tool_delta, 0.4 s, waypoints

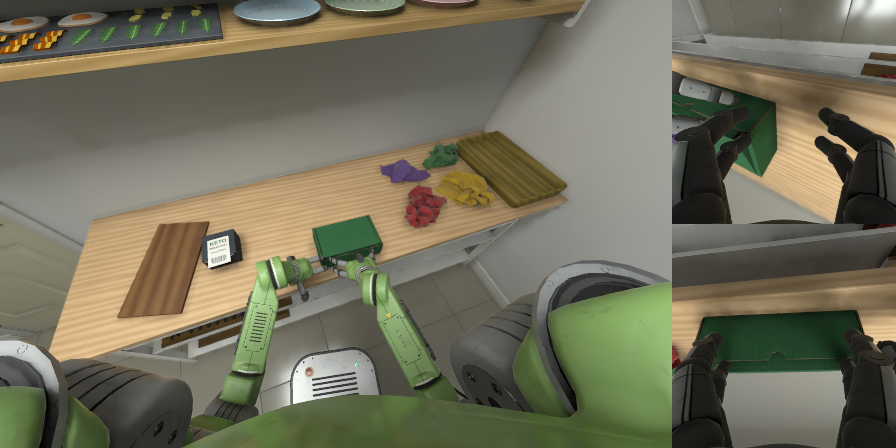R 59 732 350, -17 72 67, -97 0 -25, 126, tips 18 -74 146, 18 74 147, -18 74 147, -18 -74 147. L -89 742 315, 27 87 42, -88 40 -26, 74, tips 18 45 147, 18 -45 147, -18 -46 147, -18 45 146. Base. Camera 1666, 0 82 57, 100 0 0

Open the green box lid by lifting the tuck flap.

R497499502500500500500t500501501i500500500m500499500r500499500 L502502505497502500501t500500500i500500500m500505501r500500500 B500500500
